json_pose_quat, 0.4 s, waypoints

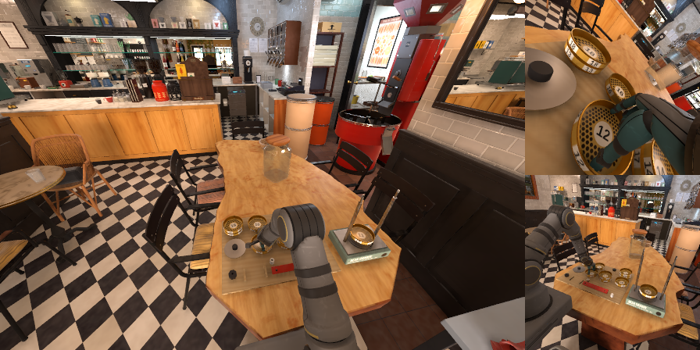R 558 39 29, 0 0 -100, 100 -10 0, 52, tips 6 -6 104, 17 80 106, 5 37 63. Base. Camera 27 141 789, 81 -17 -56, -20 -98 0
{"arm": {"position": [0.558, 0.039, 0.029], "rotation": [0.000, 0.740, 0.672, 0.002], "gripper": 0.052, "thumb": [0.006, -0.006, 0.104], "index": [0.017, 0.080, 0.106], "middle": [0.005, 0.037, 0.063]}, "base": [0.000, 0.000, 0.000]}

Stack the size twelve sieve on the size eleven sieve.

{"arm": {"position": [0.558, 0.038, 0.054], "rotation": [0.000, 0.740, 0.672, 0.001], "gripper": 0.081, "thumb": [0.003, -0.027, 0.093], "index": [0.018, 0.098, 0.100]}}
